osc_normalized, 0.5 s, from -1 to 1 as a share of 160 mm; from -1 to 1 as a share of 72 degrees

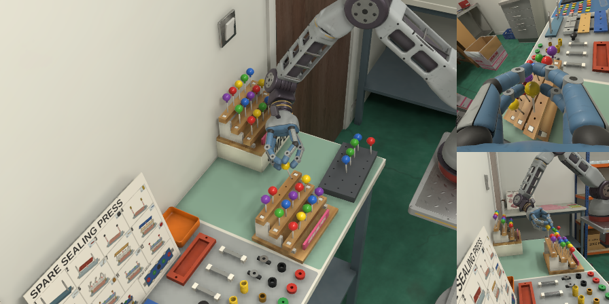R 695 286 200, -44 80 -40, 90 37 -24, 0, tips 18 -6 146, 18 7 146, -18 18 147, -18 -20 146. Base. Camera 158 1352 1350, 41 -61 -68, -86 -51 -7

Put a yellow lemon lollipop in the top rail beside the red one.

[-0.029, 0.164, 0.017, 0.227, -0.081, 0.022, 1.00, 0.000, 0.000, 0.000, 0.000, 0.000, 0.000, 0.000, 0.000, 0.000, 0.000, 0.000, 0.000, 0.000, 0.000, 0.000]
